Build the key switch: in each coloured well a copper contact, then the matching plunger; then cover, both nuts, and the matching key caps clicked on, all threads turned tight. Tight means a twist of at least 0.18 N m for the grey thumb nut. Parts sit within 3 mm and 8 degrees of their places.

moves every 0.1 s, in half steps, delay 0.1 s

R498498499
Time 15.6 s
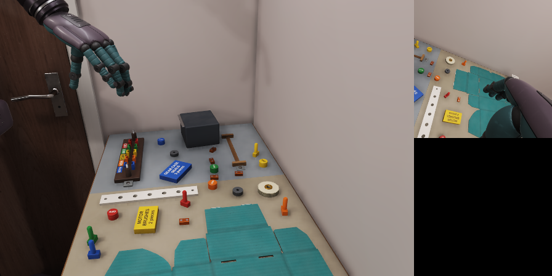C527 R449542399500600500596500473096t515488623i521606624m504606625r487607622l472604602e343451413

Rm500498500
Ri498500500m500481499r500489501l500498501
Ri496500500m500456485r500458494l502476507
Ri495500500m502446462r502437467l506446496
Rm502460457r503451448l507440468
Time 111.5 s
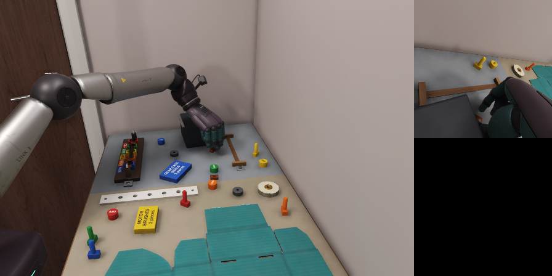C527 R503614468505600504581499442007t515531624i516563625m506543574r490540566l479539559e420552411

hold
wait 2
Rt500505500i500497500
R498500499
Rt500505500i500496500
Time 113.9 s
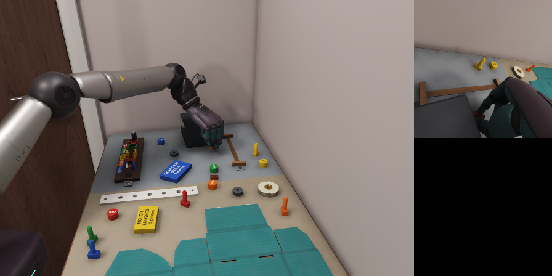C527 R503612468504600505582499443000t515536624i516559625m507544566r490541559l478541553e419550411

R494486499500488500500r500501499
R494486499500488500500
R494486499501488498500
R492488498500488500500e500482487
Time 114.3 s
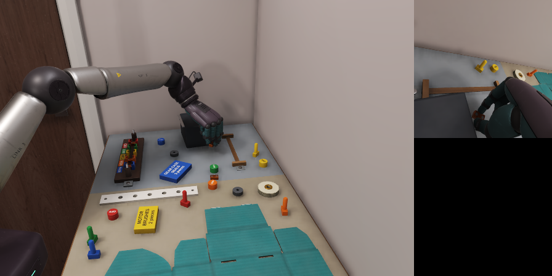C527 R502610468504600505586499449001t515536624i516559625m507545565r490542558l478541553e418547409

R492486498500488500500
R488484497500484500500
R481484498500480500500
R477482498501476498500
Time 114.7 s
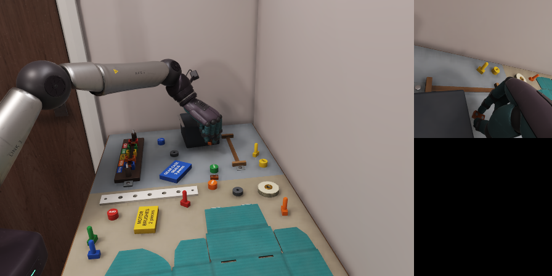C527 R501609468503600505589499455001t515536624i516559625m507545565r490542557l478541553e417544407

R475482497500474500500
R475482497500472500500
R474482499500472500500
R470482499500468500500
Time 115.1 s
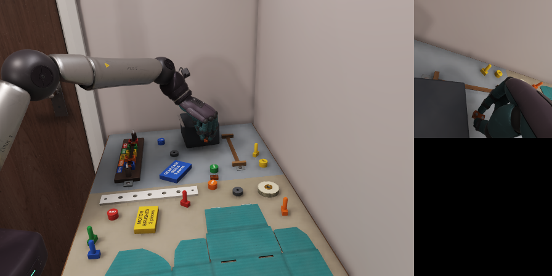C527 R498606468503600505595499470001t515536624i516559625m507545565r490542557l478541553e414537402

R463484498500464500500
R459484498502462501500
R459484498502460501500
R463486498502464501500
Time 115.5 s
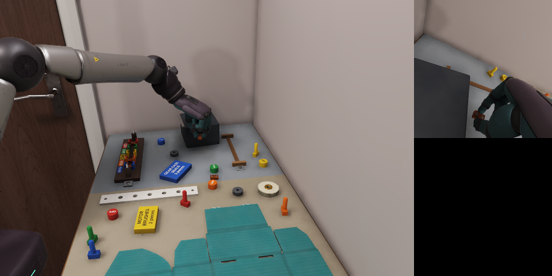C527 R492603468502600506599499488001t515536624i516559625m507545565r490542557l478541553e411530396

R466490497500468500500
R468492498500472500500
R470492499500472500500
R470492499500472500500
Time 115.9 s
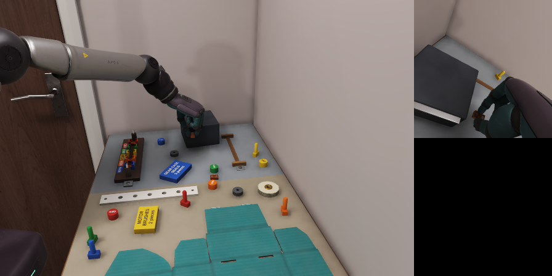C527 R487602468500600506600499508001t515536624i516559625m507545565r490542557l478541553e409525390

R472492498500474500500
R474494499500478500500
R479494498500482500500
R482496500500484500500
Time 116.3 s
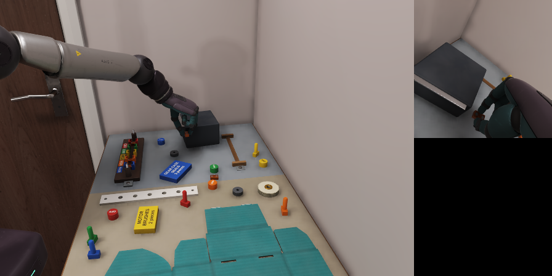C527 R482601468499600506597499522001t515536624i516559625m507545565r490542557l478541553e408522386

R483496498500486500500
R486496497502486501500
R484496497502486501500
R483498498500486500500
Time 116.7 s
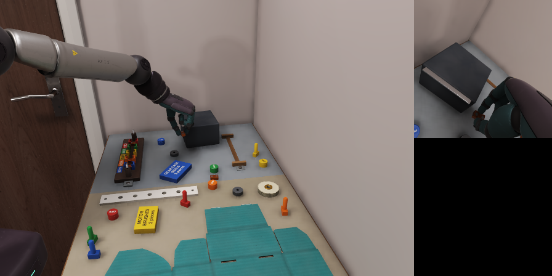C527 R480601468499600506595500531001t515536624i516559625m507545565r490542557l478541553e407521384

R483498498500486500500
R485498499500488500500
R486496497500488500500
R485496499500486500500
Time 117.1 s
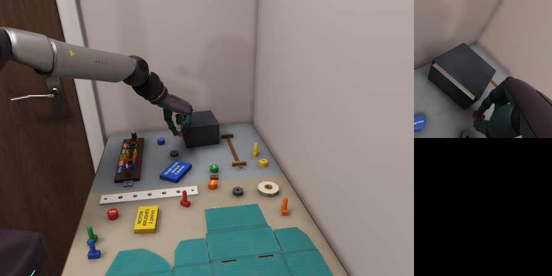C527 R478601468498600506593500537001t515536624i516559625m507545565r490542557l478541553e407520381

R484496497500486500500
R483496498500486500500
R485498499500486500500
R485498499500486500500
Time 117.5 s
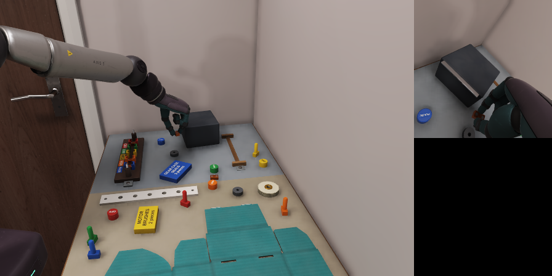C527 R475600468497600506589500545001t515536624i516559625m507545565r490542557l478541553e407519379

R486498497500486500500
R484496497502488501500
R484496497503488499500
R483498498500486500500
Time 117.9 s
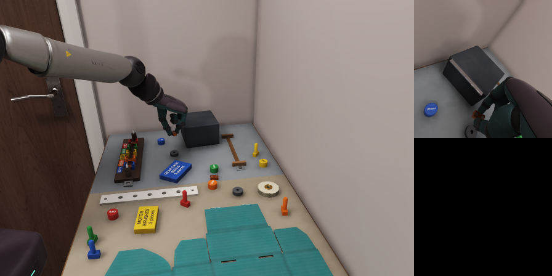C527 R473600468497600505586500552001t515536624i516559625m507545565r490542557l478541553e408518377

R483498498500486500500
R485498499500486500500
R485498499500486500500
R485498499500486500500
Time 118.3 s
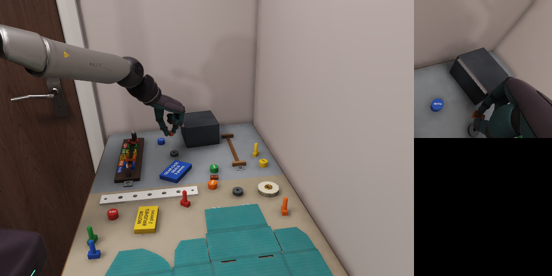C527 R470600468497600505581500558001t515536624i516559625m507545565r490542557l478541553e408517375

R483498498500486500500
R474498499500478500500
R466498497500470500500
R461498499500464500500
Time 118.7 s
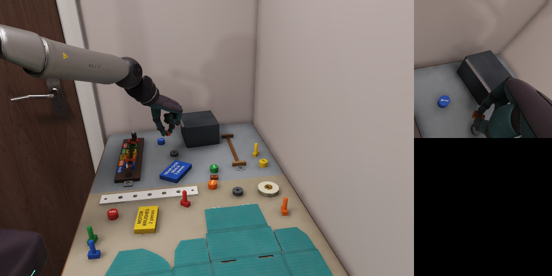C527 R468600468496600505576500565001t515536624i516559625m507545565r490542557l478541553e408517373

R454500498500458500500
R443502499500446500500
R429504499502434501500
R420508499502424501500
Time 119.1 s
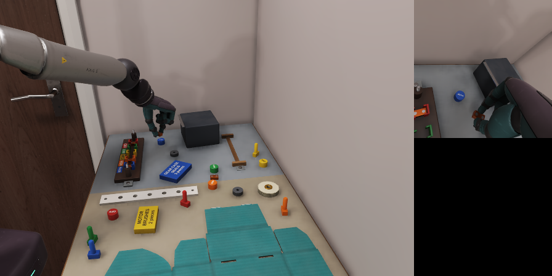C527 R461600468495600503559500581001t515536624i516559625m507545565r490542557l478541553e411516368

R419512498502422501500
R423518498500424500500
R429520499500430500500
R447522499502442501500
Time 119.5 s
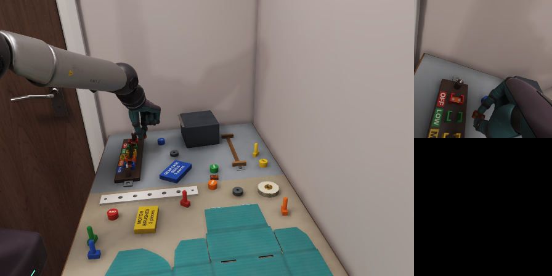C527 R448603467494600501521500598001t515536624i516559625m507545565r490542557l478541553e420519362

R465522499502456501500
R481516498502472501500
hold
hold
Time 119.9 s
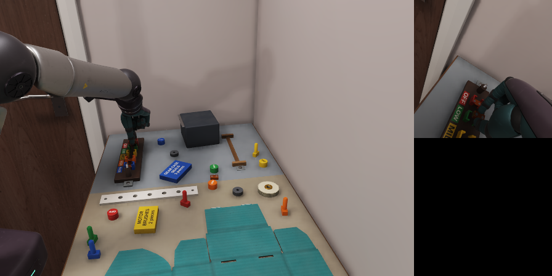C527 R441606467494600500493500600001t515536624i516559625m507545565r490542557l478541553e428524360

hold
hold
R498502499499500502500
R498506499
R496508498
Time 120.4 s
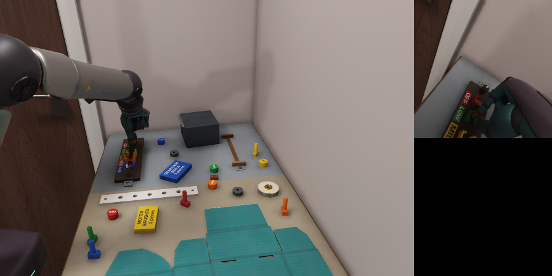C527 R441607467494600500490499600001t515536624i516559625m507545565r490542557l478541553e429525360

R496508498
R496508498
R498506499
R498504499
